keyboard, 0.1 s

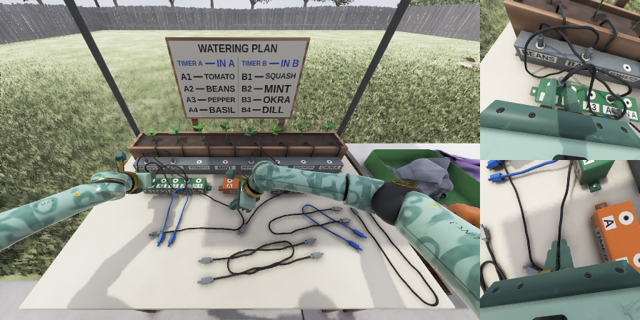R -25 534 323, -49 87 5, 7 -2 100, 4. L -363 486 427, -2 65 76, 100 1 2, 15. Base. Head 0 43. Camera 574, 0 68 73, 100 0 0

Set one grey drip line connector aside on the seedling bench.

R> d2 x4 L> x15
